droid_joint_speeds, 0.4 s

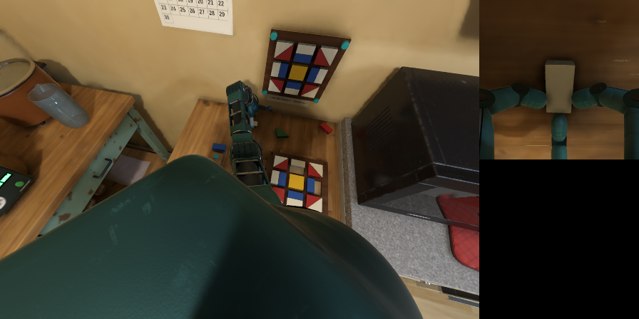R joints -59 47 54 -30 -74 -130, 427 475 12, 0 0 -100, -98 -18 0, 27, tips 0 -25 136, 21 12 136, -14 8 132. Torso joints 656. Base. Head 54 62. Camera 68 52 672, 27 37 -89, 81 -59 0

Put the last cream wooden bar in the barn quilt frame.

[0.00, 0.00, -0.01, 0.00, 0.00, 0.00, 0.99, 0.000, 0.010, -0.006, -0.011, -0.007, -0.007, 0.003, -0.003, 0.006, 0.000, 0.000, 0.000, 0.000, 0.00, 0.00]
